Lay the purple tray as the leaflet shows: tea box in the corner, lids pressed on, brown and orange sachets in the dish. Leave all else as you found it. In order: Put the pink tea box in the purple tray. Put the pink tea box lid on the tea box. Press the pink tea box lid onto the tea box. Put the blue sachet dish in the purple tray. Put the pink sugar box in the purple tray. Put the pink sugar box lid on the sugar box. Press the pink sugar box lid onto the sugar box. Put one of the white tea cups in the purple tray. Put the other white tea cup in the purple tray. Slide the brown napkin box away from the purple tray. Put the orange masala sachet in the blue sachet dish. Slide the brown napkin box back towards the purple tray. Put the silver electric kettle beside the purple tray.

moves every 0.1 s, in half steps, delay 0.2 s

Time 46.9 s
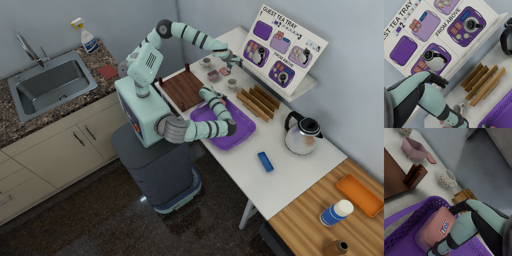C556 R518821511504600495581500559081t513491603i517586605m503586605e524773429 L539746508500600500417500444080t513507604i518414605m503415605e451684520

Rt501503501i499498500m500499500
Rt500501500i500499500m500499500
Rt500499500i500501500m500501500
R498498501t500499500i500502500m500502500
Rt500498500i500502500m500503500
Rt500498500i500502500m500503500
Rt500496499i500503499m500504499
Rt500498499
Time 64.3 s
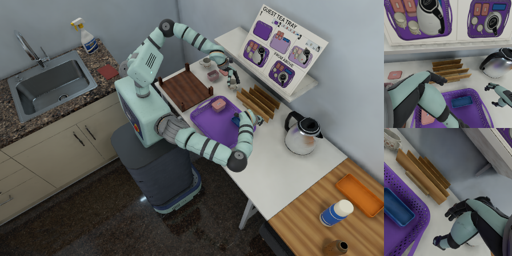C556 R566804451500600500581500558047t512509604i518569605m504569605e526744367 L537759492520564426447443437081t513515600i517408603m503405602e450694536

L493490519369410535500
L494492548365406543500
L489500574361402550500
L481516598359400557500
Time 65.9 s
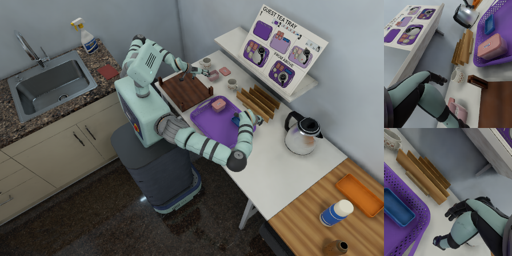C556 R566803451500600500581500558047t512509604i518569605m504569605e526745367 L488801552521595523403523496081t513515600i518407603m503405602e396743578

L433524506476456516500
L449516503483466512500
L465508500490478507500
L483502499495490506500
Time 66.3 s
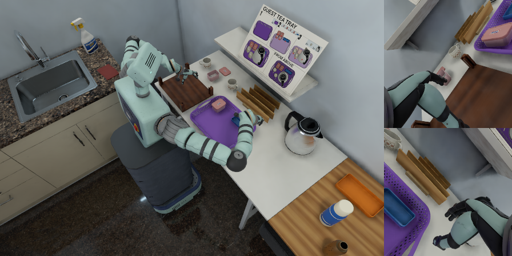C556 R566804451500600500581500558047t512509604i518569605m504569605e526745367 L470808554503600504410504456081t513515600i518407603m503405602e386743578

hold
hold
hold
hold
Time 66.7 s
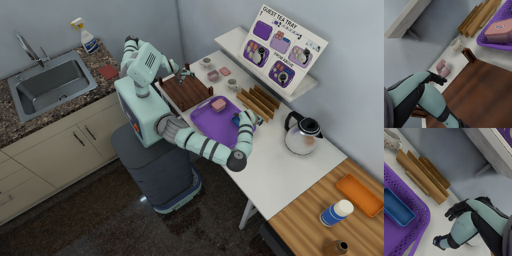C556 R566804451500600500581500558047t512509604i518569605m504569605e527745367 L467809553500600500414500449081t513515600i518407603m503405602e384743578

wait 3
L499498498
hold
hold
L511496507
L524496518
L547498532
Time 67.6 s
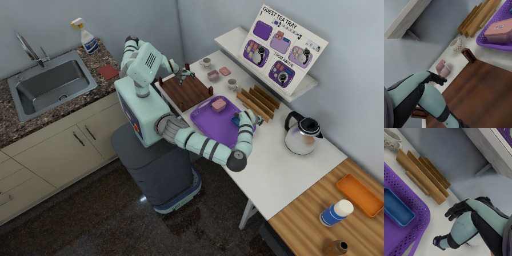C556 R566804451500600500581500558047t512509604i518569605m504569605e526745367 L467809553500600500414500450081t513515600i518407602m503405602e385743578

L571498548
L586496558499500498500
L594496563i500498499
L596496567
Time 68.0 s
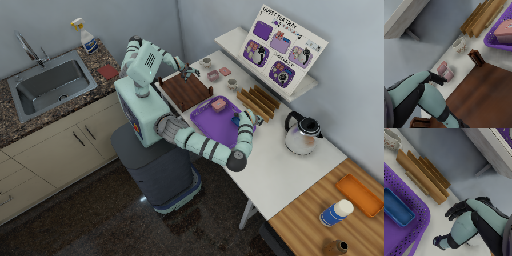C556 R566804451500600500581500558047t512509604i518569605m504569605e527745367 L477809560499600500414499450081t513515600i518406602m503405602e391745578

L596496567
L589496561
L578496552
L555494538
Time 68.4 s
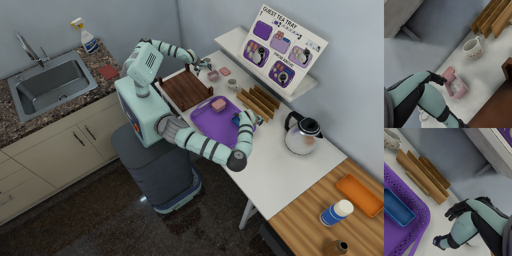C556 R566804451500600500581500558047t512509604i518569605m504569605e526745367 L499809575499600499414499450081t513515600i518406602m503405602e407748577

L532494524
L514496512i500499499
Li500499499
hold
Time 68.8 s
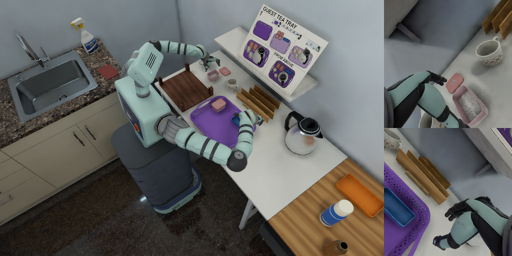C556 R566804451500600500581500558047t512509604i518569605m504569605e526744367 L512809584500600499414499450081t513515600i518406602m503405602e418750574

Li500497498
hold
hold
L498508499
L497522497
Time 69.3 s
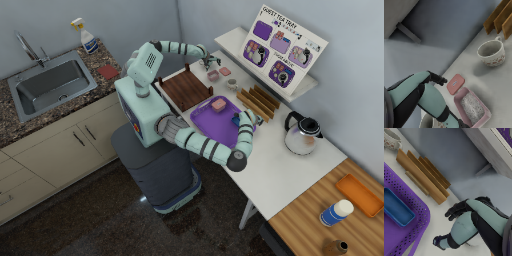C556 R566804451500600500581500558047t512509604i518569605m504569605e526744367 L513809584500600500414500450081t513515600i518408603m503405602e419751573

L496538495
L498548494
L499542496
L497532497
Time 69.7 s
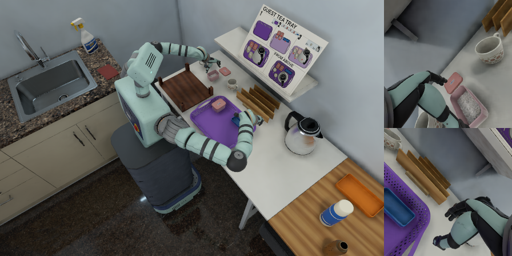C556 R566804451500600500581500558047t512509604i518569605m504569605e526744367 L513814584500600500414500450081t513515600i517408603m503405602e419753573

L498522499e509508495
L498516499
L498508499
hold
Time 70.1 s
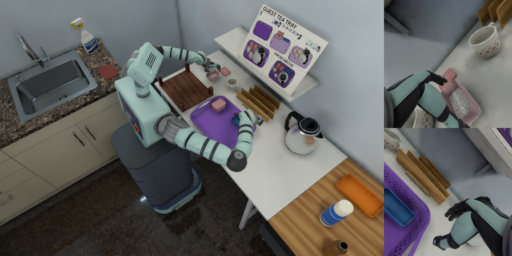C556 R566804451500600500581500558047t512509604i518569605m504569605e526745367 L513823583500600500414500450081t513515600i517408603m503405602e421757571

hold
hold
Lt500495503i500508503m500505503
Lt500490504i500514503m500511503
Lt500489503i500513501m500512502
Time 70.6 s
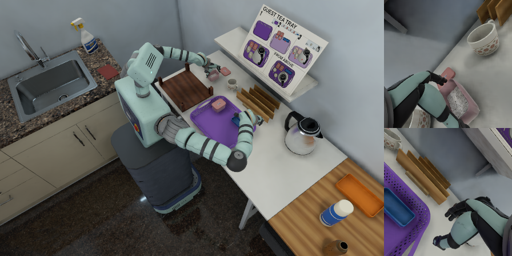C556 R566804451500600500581500558047t512509604i518569605m504569605e526745367 L513824583500600500414500450081t513515600i518408603m503405603e421758571

Lt500489502i500504500m500511501
Lt500499500i500499500m500499500
Lt500496501i500504502m500498500
Lt500492502i500510502m500501500
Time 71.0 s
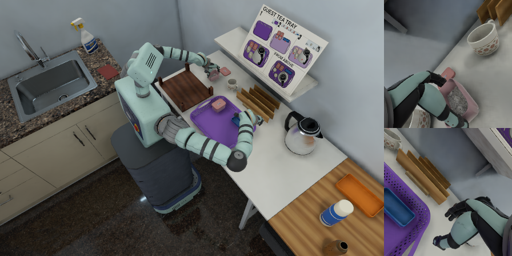C556 R566804451500600500581500558047t512509604i518569605m504569605e526745367 L513824583500600500414500450077t513507604i518417605m503417605e421758571

Lt500490502
L498488499t500485503i500514500m500507500
L498472501t501485503
L498452494
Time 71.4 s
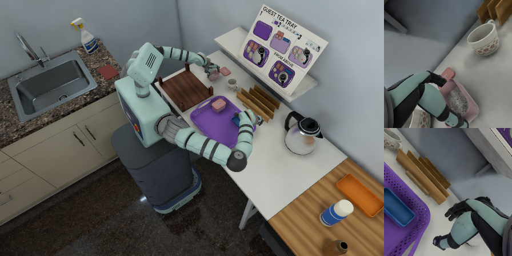C556 R566804451500600500581500558047t512509604i518569605m504569605e526745367 L513824583500600500414500450077t512507604i518418606m503417605e421758571

L501432483t501484503i499512501
L506424458500498500500
L511424426500496500500
L516434399
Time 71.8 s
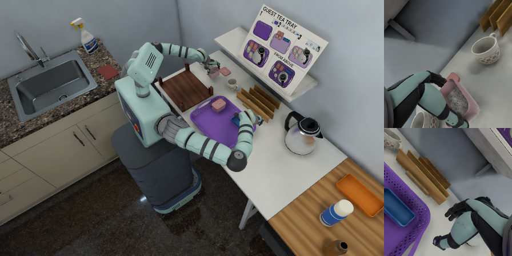C556 R566804451500600500581500558047t512509604i518569605m504569605e526745367 L513813580500600500414500449077t513508604i518419605m503418605e420753573

L520446381498496501500
L523462374498494501500e560484476
L522478372e569488467
L522488372500496500500
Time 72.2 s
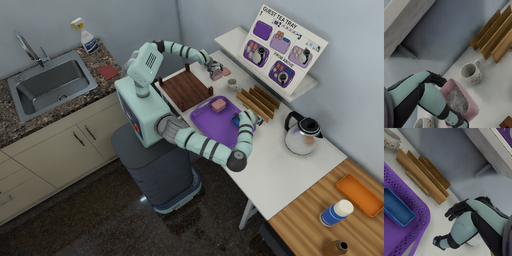C556 R566804451500600500581500558047t512509604i518569605m504569605e526745367 L517800558501600500416500446077t513508604i518419605m503418605e425748571

L521496370500494500500
L521506370
L522514372498496501500
L520520379498496501500
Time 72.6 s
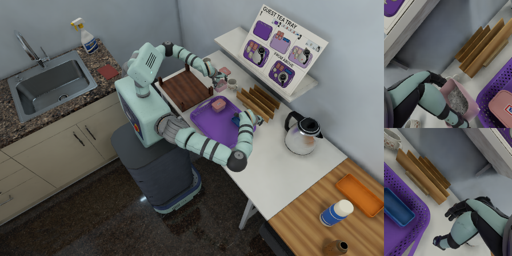C556 R566804451500600500581500558047t512509604i518569605m504569605e526745367 L523799529500600500418500443077t513508604i518419605m503418605e441747563

L518526388500496500500
L513526411
L507518439499498498500
L503508468
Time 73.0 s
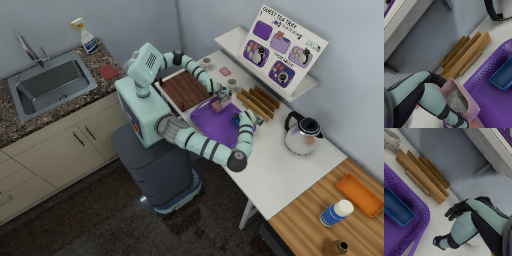C556 R566804451500600500581500558047t512509604i518569605m504569605e526745367 L528804503499600500419500441077t513508604i518419605m503418605e456751546

Lt500486503i499513501
L496498499
hold
hold
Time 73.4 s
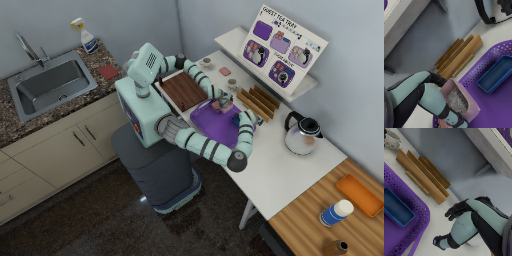C556 R566804451500600500581500558047t512509604i518569605m504569605e527745367 L529807497500600500420500440077t513508604i517419605m503418605e460753539

hold
hold
hold
L497496503
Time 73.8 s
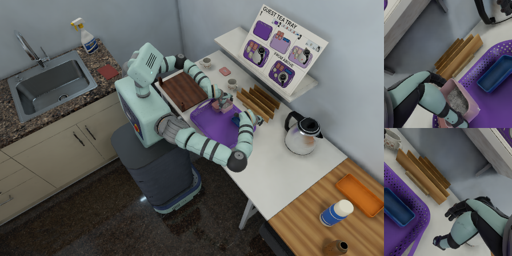C556 R566804451500600500581500558047t512509604i518569605m504569605e526745367 L529807497500600500420500440077t513509604i517419605m503418605e460753539

hold
L496496501
hold
hold
L495508497
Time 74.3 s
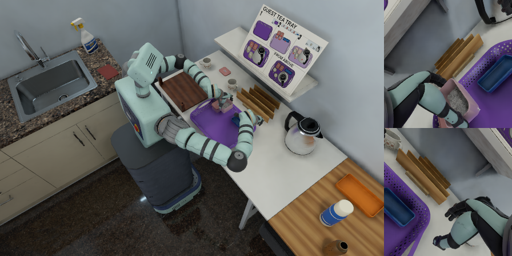C556 R566804451500600500581500558047t512509604i518569605m504569605e526745367 L528807497500600500420500440077t513509604i517419605m503418605e460753539

L494522495500498500500
L495540497
L496552499
L496546499e498522488
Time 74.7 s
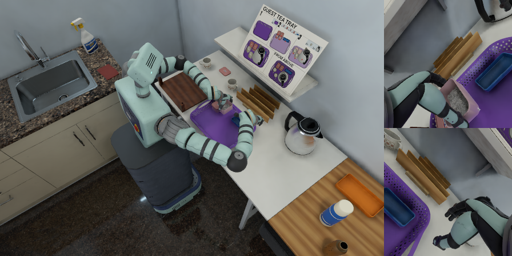C556 R566804451500600500581500558047t512509604i518569605m504569605e526745367 L528811496500600500420500440077t513509604i517419605m503418605e460755539

L496536499
L496524501
L496516501
L498506499t500486503i500513501
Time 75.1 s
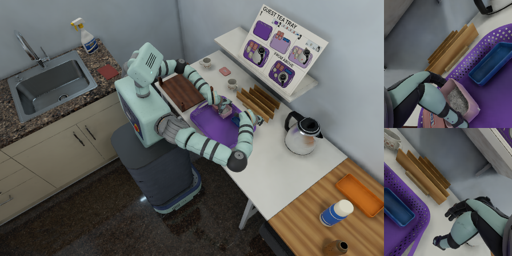C556 R566804451500600500581500558047t512509604i518569605m504569605e526744367 L528821496500600500420500440077t513509604i517419605m503418605e459760536

hold
hold
hold
hold
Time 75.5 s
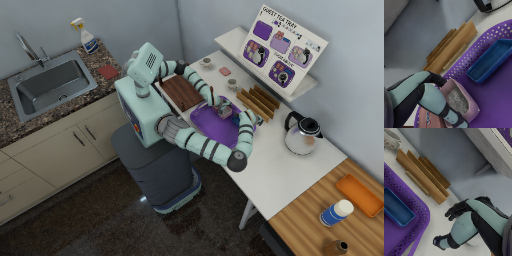C556 R566804451500600500581500558047t512509604i518569605m504569605e526744367 L528823496500600500420500440078t513509604i518419605m503418605e459761536

hold
hold
hold
hold
hold
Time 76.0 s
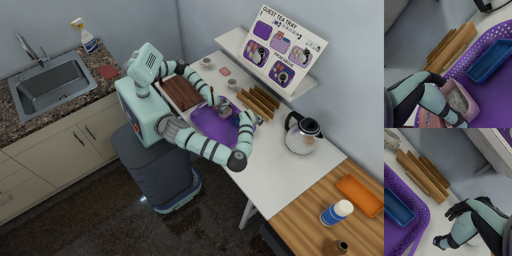C556 R566804451500600500581500558047t512509604i518569605m504569605e526745367 L528823496500600500420500440078t513509604i518419605m503418605e459761536

hold
hold
hold
hold
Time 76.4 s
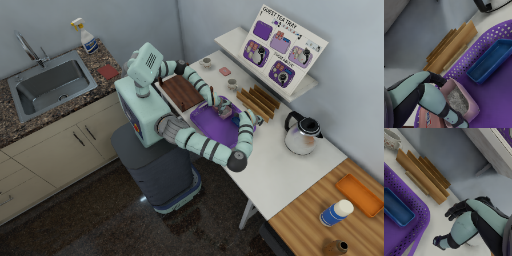C556 R566804451500600500581500558047t512509604i518569605m504569605e526745367 L528823496500600500420500440078t513509604i518419605m503418605e459761536

hold
hold
R496478501 Lt500489502i499511501m501504500
R496454501 L496498501t500496501i500504501m500501500
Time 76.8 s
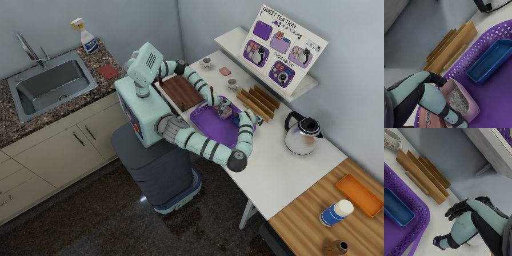C556 R566804451500600500581500558047t512509604i518569605m504569605e526745367 L528823496500600500420500440078t513509604i518419605m503418605e459761536

R498426499 Lt500501500i500499500m500499500
R498406499 L496494501t500501500i500498500m500498500
R496418501 L498480501t500501500i500498500m500498500
R496444501 L498460501t500502499i500498500m500497500
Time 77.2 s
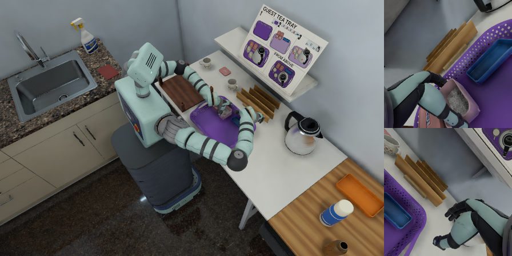C556 R566795451500600500581500558047t512509604i518569605m504569605e526740366 L528823496500600500420500440079t513510603i518418605m503418605e459761536

R498472501 L498428499t500505497i500495499m500493499
R498490501 L498400501t500506497i500491497m500492498
L498382501t500502499m500494499e510430514
L498374501t500499500i500496498
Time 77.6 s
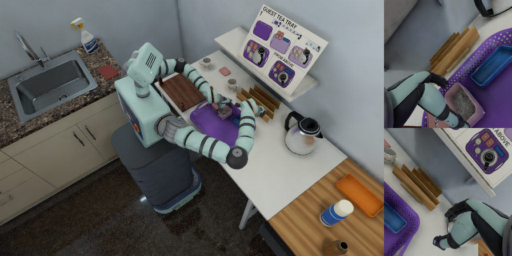C556 R566783451500600500581500558047t512509604i518569605m504569605e526734366 L528814496500600500420500440081t513512602i518415605m503414605e459757538

L496376499
L496388501
L498418501
L498448501
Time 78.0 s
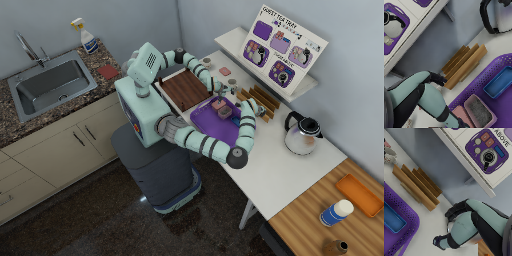C556 R566783451500600500581500558047t512509604i518569605m504569605e526734366 L528788496500600500420500440081t513514601i518408602m503408604e461741541

L498474501
hold
hold
hold
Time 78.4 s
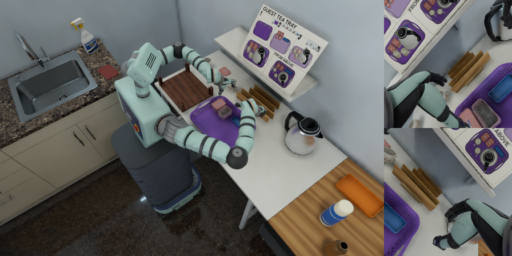C556 R566783451500600500581500558047t512509604i518569605m504569605e526734366 L528776496500600500420500440081t513513601i518408602m503407604e461733541

hold
B500501499
B500506491
B501517476
B502528459
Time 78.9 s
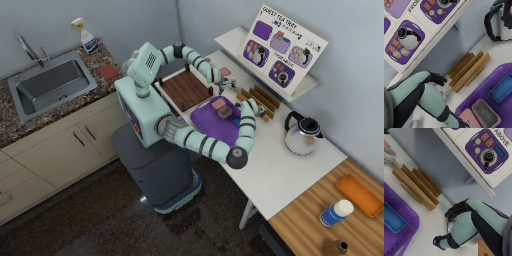C556 R566783450500600500581500558047t512509604i518569605m504569605e526734366 L528776496500600500420500440081t513513601i518408602m503407604e461733541

B504537446
B504543438
B504545435
B504543437
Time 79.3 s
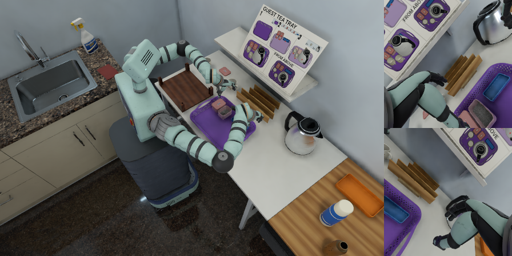C556 R559782442500600500588500547047t512509604i518569605m504569605e511734364 L527775492500600500413500451081t513513601i518408602m503407604e466733545

B504538445
B503529458
B502519473
B501507489
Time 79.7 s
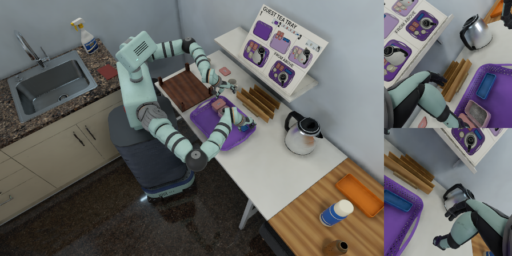C556 R548782433500600500595500530047t512509604i518569605m504569605e485734364 L526776488500600500405500468081t513513601i518408602m503407604e476733550

hold
hold
hold
hold
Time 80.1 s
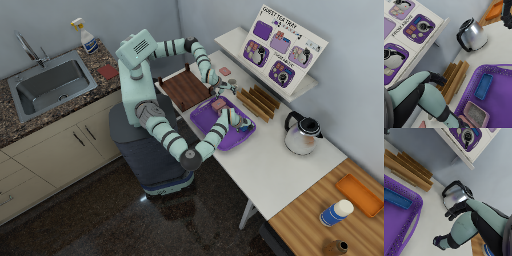C556 R546783431500600500596500527047t512509604i518569605m504569605e479734365 L526776487500600500404500471081t513513601i518408602m503407604e478733551

hold
hold
hold
hold
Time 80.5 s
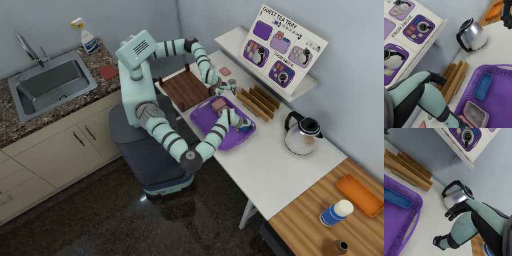C556 R546782431500600500596500527047t512509604i518569605m504569605e479734365 L526776487500600500404500471081t513513601i518408602m503407604e478733551

hold
R497500503 L497502503
R497512505e505520503 L497514505e504504501
R499528502e506538500 L499528502e509510502
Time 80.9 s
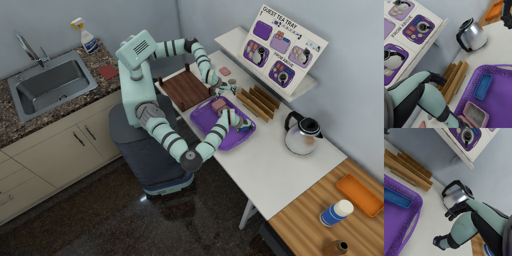C556 R546783430500600500596500527047t512509604i518569605m504569605e479734365 L526776486500600500404500471081t513513601i518408602m503407604e478733551

R500544500e508550500 L501542502e513522500
R500550500501500502500e508550500 L501550502501500502500e513526502
R498548501e508548500 L498546501e513528502
R496540501e508542500 L496538501e513528502
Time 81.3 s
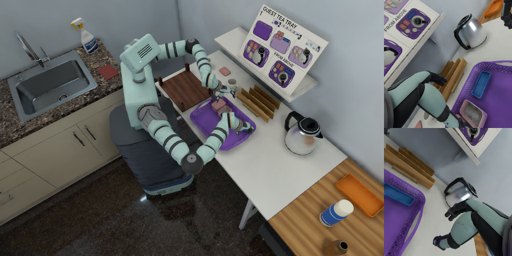C556 R546791431500600500596500527047t512509604i518569605m504569605e480741364 L526784487500600500404500471081t513513601i518408602m503407604e480736552

R495532504e508538500 L496534501e513524502
R497532503e508540500 L496534501e515526502
R498536501e508542500 L498536501e515528502
R498536501e508540498 L498536501e515526502
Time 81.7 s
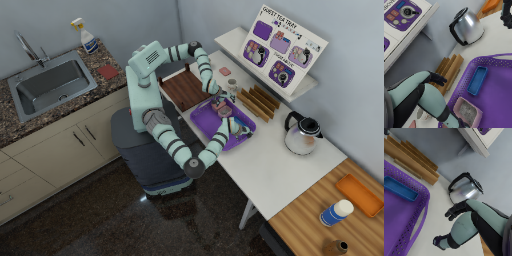C556 R546801431499600500596501527047t512509604i518569605m504569605e481750364 L526794487499600500404499471081t513513601i518408602m503407604e483741552

R498536501e508540498 L496536501e515522502
R496534501e508540498 L496536501e515518500
R494524502499500498500e506534498 L496524501e512510498
R496510499e504524499 L494510502499500498500e506498498
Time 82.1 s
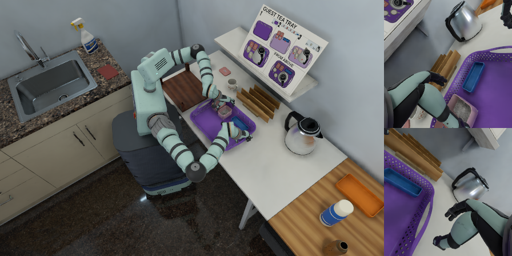C556 R547810431499600500596501527047t512509604i518569605m504569605e482759363 L526804487499600500404499471081t513513601i518408602m503407604e486747552

R496498499 L494496502e499490498
Le498492494
R494496502
hold
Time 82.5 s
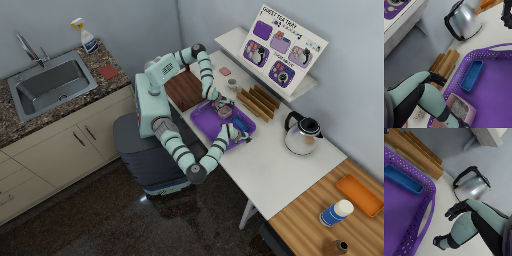C556 R546812431500600500596500527047t512509604i518569605m504569605e482763362 L526805487500600500404500471081t513513601i518408602m503407604e487746552

hold
L491500513500504500500t500502499i500498499m500498498
L478498530500510500500
L463498557500518500500m500498499
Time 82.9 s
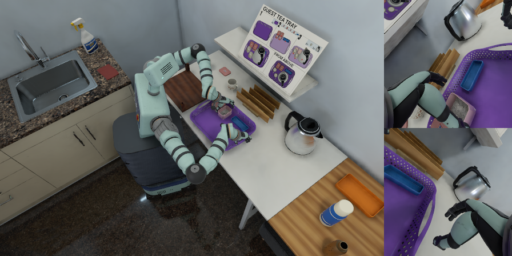C556 R546813431500600500596500527047t512509604i518569605m504569605e482763362 L526806487500600500404500471081t513513601i518408602m503407604e487746552

L452498583500526500500t500501500
L450498603500530500500
L457498615500532500500
L470500622501536502500
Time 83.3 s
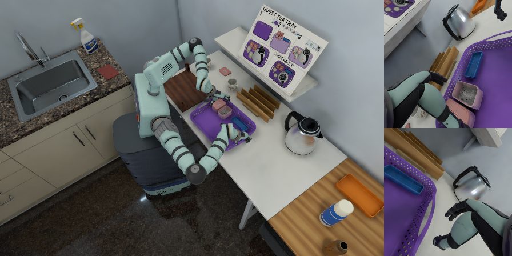C556 R546813431500600500596500527047t512509604i518569605m504569605e482763362 L518806501501600500401501487081t512515601i518406601m503405602e483746567

L482500627501538502500
L494498627500536500500
L503498627502534499500
L507500625502534499500
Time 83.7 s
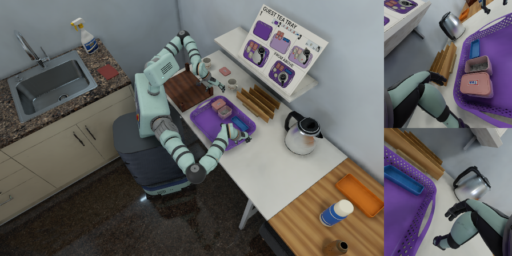C556 R546813431500600500596500527047t512509604i518569605m504569605e482763362 L512806528500600499401500514081t513515601i518406601m503405603e463753598

L508498625502536499500
L508498625502536499500
L510498624500534500500
L512500624502536499500
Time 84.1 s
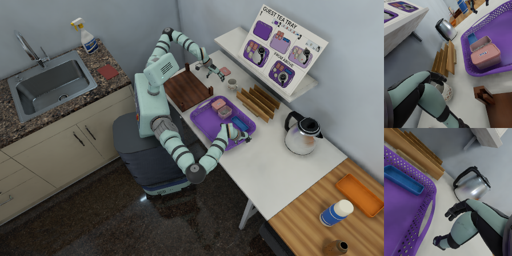C556 R546813431500600500596500527047t512509604i518569605m504569605e482763362 L514806555501600499408501540081t513515601i518406601m503405603e438756612

L518506622502538499500
L532518614502540499500
L547532601502542499500
L563544577502538499500
